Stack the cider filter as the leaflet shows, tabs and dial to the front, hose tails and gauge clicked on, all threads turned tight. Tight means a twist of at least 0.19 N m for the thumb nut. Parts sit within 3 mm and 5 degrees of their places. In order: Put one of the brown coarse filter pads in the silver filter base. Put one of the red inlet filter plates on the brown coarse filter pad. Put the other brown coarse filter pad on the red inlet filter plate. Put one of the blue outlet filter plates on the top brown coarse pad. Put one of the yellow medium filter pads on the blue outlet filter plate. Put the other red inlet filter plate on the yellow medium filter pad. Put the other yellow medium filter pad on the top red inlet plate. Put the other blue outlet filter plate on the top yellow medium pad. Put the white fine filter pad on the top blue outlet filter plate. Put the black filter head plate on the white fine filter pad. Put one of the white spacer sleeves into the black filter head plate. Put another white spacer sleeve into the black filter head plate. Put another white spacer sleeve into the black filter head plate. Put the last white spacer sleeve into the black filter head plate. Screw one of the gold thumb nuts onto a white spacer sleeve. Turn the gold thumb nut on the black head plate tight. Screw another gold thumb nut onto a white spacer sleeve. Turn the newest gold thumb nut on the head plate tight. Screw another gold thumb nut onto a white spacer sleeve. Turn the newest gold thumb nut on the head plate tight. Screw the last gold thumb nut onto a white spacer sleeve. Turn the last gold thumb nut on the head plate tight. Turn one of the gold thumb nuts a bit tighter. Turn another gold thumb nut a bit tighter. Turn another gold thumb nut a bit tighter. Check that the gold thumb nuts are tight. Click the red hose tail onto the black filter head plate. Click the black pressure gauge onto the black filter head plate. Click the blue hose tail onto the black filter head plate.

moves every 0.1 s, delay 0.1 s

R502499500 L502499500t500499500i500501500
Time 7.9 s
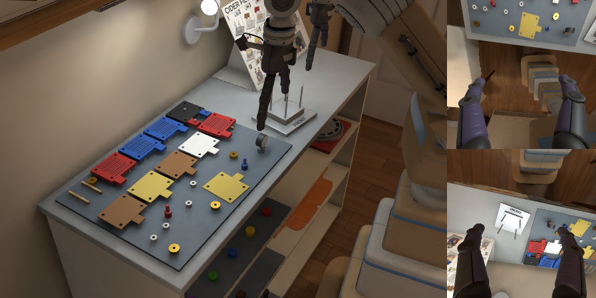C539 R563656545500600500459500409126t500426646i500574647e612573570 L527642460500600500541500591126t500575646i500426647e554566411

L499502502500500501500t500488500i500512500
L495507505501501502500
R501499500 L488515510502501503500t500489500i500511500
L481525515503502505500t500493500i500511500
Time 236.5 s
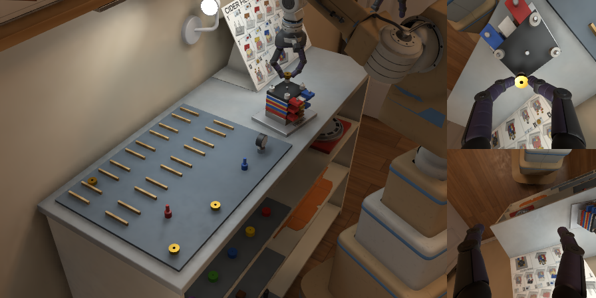C539 R624656603500600500416500446126t500426646i500574647e678573598 L549689577500600500400500495018t500517646i500483646e544596526

L501498499500552500500e502502502
L501498499500553500500
L501498499500553500500e501503502
L502498499501552501500
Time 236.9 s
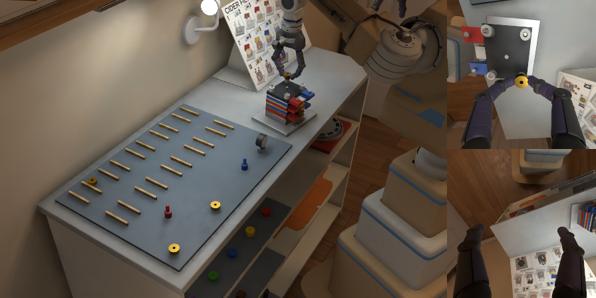C539 R624656603500600500416500446126t500426646i500574647e678573597 L549689577500600500426501567018t500517646i500483646e545595526

L501499499501552500500e501502502
L501498499500551500500e500505502
L501498499500553500500
L501498498500552500500e502501502
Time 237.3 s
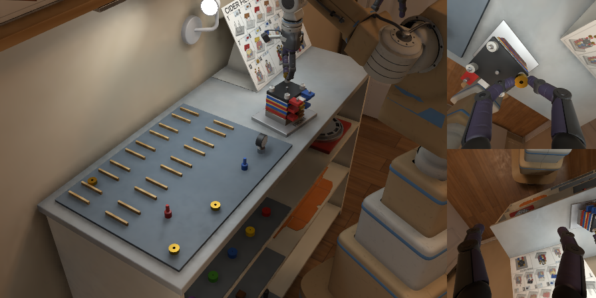C539 R624656603500600500416500446126t500426646i500574647e678573598 L549689577500600500495500600018t500517646i500483646e544596526

L501498498500552501500e501503502
L501498499500552500500e501504502
L501498498500553500500
L501498498500552500500e502501502
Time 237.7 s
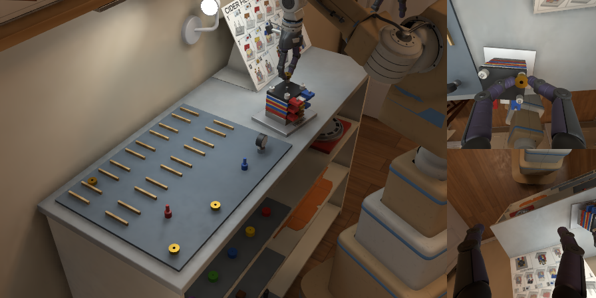C539 R624656603500600500416500446126t500426646i500574647e678573598 L549689577500600500567500574018t500517646i500483646e545596526

L501498498500552500500e500504502
L501498499500552500500
L501498499500552500500
L501498498500549500500
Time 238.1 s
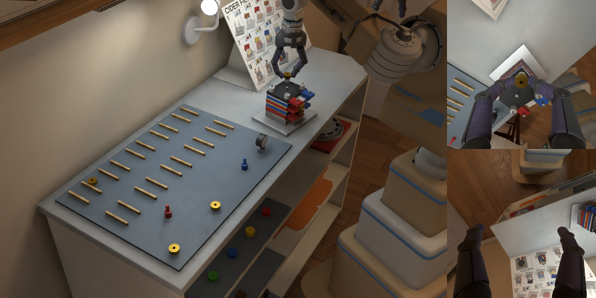C539 R624656603500600500416500446126t500426646i500574647e678573598 L549689577500600500600500505018t500517646i500483646e545595526

L501498498500530500500
hold
hold
hold
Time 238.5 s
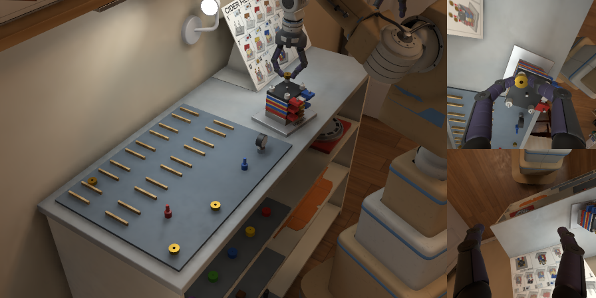C539 R624656603500600500416500446126t500426646i500574647e678573598 L549689577500600500595500469018t500517646i500483646e547593526

L501498498500500500500t500494498i500508497
Lt500499500i500501500
L501498499500498500500t500502500i500498500
L501499499500493500500t500504500i500496500
L501500499501475500500
L500499499501457500500
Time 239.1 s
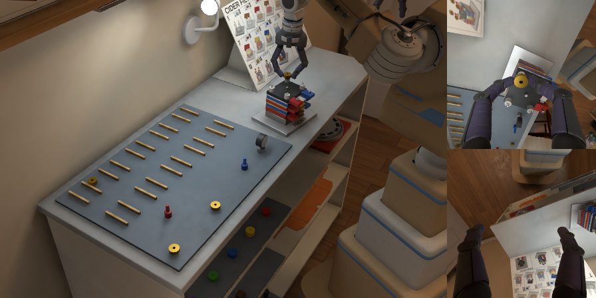C539 R624656603500600500416500446126t500426646i500574647e678573598 L550689577500600499596500473023t500520646i500480646e547593526

L500498499500449500500
L501499499500447500500t500501500
L501499498500447500500
L501499498500448500500t500501500i500499500
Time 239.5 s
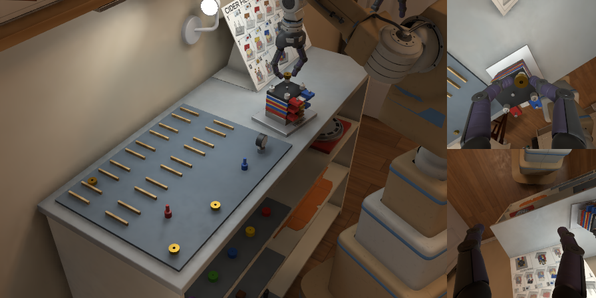C539 R624656603500600500416500446126t500426646i500574647e678573598 L549689577500600500590500543027t500522646i500478646e544597526

L501499499500448500500t500501500
L500499499500448500500
L500499498500447500500e501506503
L501498499500448500500e503499502
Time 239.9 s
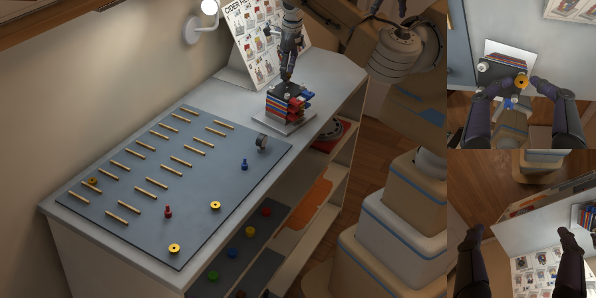C539 R624656603500600500416500446126t500426646i500574647e678573598 L549689577500600500524500597029t500523646i500477646e541602526

L502498499500447500500
L502499499500447500500e503502503
L501499498500448500500e504499503
L501498498500448500500
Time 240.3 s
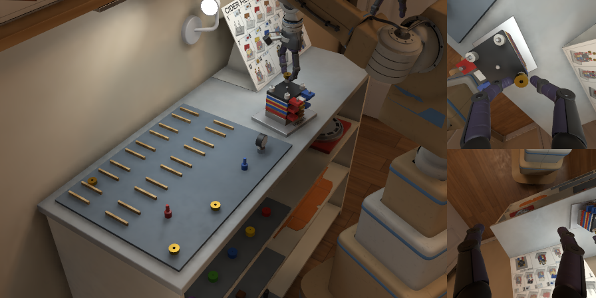C539 R624656603500600500416500446126t500426646i500574647e678573598 L549689577500600500455500590029t500523646i500477646e542602526

L500498499500447500500e502501502
L500499499500448500500e504499503
L501499499500447500500e503499502
L501499498500448500500e502501502
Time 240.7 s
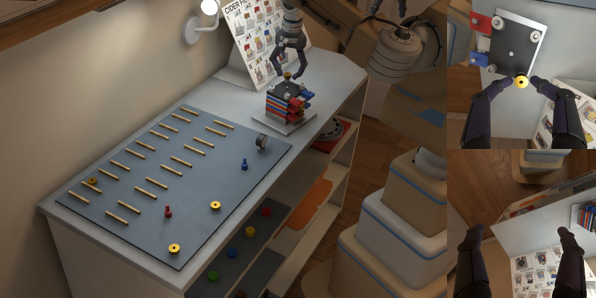C539 R624656603500600500416500446126t500426646i500574647e678573598 L549689577500600500405500532029t500523646i500477646e542601526

L501498498500447500500
L501499499500447500500e502502502
L501499499500447500500
L501498499500447500500e503500502
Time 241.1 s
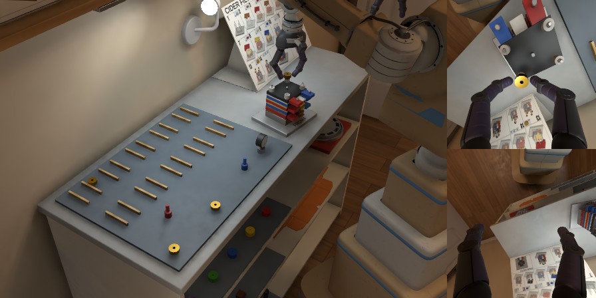C539 R624656603500600500416500446126t500426646i500574647e678573598 L549690577500600500411500455029t500523646i500477646e542602526

L501499498500447500500e502499501
L501499498500451500500
L501498499501468500500e500503501
L500499498
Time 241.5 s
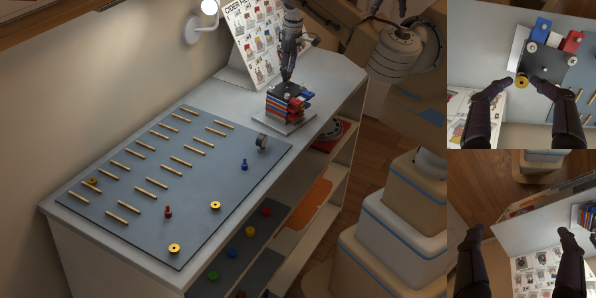C539 R624656603500600500416500446126t500426646i500574647e678573598 L550689577500600500468500405029t500523646i500477646e542602526

hold
Lt500496500i500504500
hold
Lt500496500i500504500
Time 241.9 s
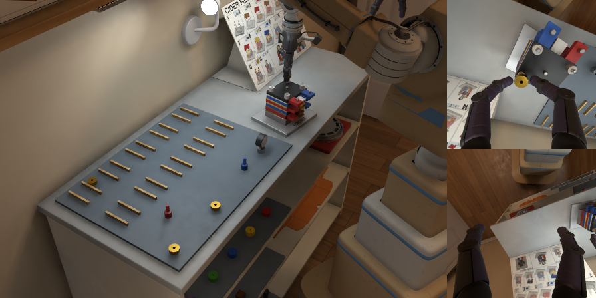C539 R624656603500600500416500446126t500426646i500574647e678573598 L549689577499600500477500403028t500522646i500478646e541602526

Lt500496500i500504500
Lt500495500i500504500
Lt500499499i500502499
Lt500495498i500509497
Lt500490496i500515494
Lt500488495i500517493
L501498499500505500500i500517494
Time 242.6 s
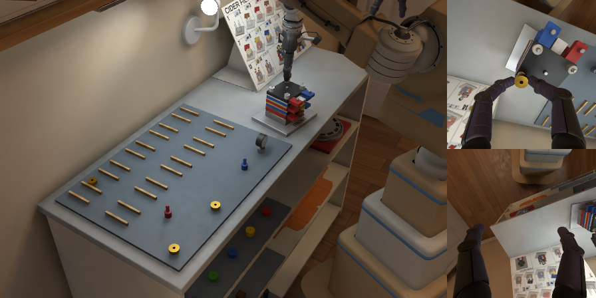C539 R624656603500600500416500446126t500426646i500574647e678573598 L549689577499600500477500403019t500518646i500483646e541602526

L501498499500514500500t500488496
L501498499500530500500
L501498499500544500500
L501498499500550500500e507490502
